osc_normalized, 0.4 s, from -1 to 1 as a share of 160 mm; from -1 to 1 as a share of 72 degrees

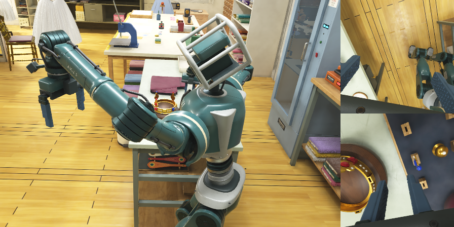R 355 -533 150, 6 1 -100, -93 -38 -6, 31. L 328 433 458, 0 0 -100, 0 -100 0, 110. Base. Camera -269 930 870, 40 -78 -48, -88 -48 5

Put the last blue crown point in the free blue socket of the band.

[-0.203, -0.055, -0.186, 0.003, -0.004, 0.082, 0.44, 0.000, 0.000, 0.000, 0.000, 0.000, 0.000, -1.00, 0.000, 0.000, 0.000]
